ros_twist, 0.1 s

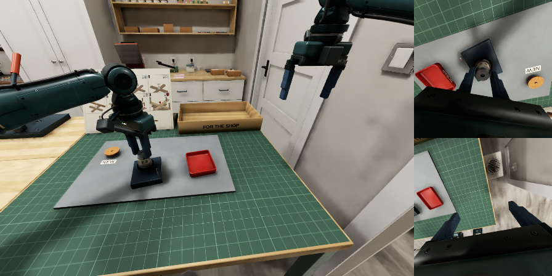R 501 -316 259, 1 0 -100, 0 -100 0, 110. L 495 151 101, 0 -1 -100, 47 88 -1, 35. Base. Camera 118 -9 383, 84 -8 -54, -10 -99 0

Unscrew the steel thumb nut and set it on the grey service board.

right_twist: {linear: {x: 0.000, y: 0.000, z: 0.000}, angular: {x: 0.00, y: 0.00, z: 0.00}}
right_gripper: {position: 0.110}
left_twist: {linear: {x: 0.000, y: 0.000, z: 0.000}, angular: {x: 0.00, y: 0.00, z: 0.00}}
left_gripper: {position: 0.035}
cmd_vel: {linear: {x: 0.000, y: 0.000}, angular: {z: 0.00}}
